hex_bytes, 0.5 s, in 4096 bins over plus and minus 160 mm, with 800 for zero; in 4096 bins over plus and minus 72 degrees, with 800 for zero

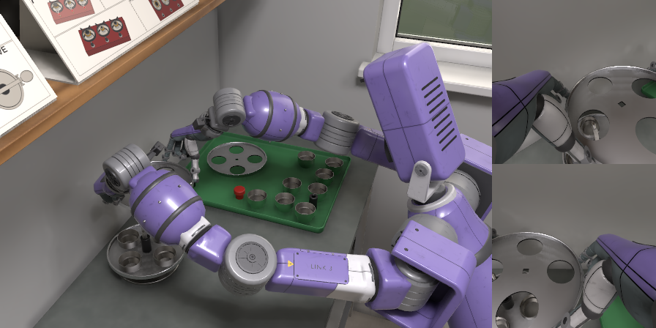R -170 742 1063, -24 94 -24, -70 1 72, 74, tips 12 -15 120, 15 104 124, 6 44 74, -10 40 66. L -269 744 936, 19 94 27, 84 -1 -54, 73, tips 15 13 123, 15 -106 123, 6 -44 74, -10 -40 66. Base. Camera 952, 0 57 82, 100 0 0

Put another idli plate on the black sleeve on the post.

8008008008008008006358008008008008008008008008008008008008008008008008008006597FE7E8800800800800800800800800800800735BCA787
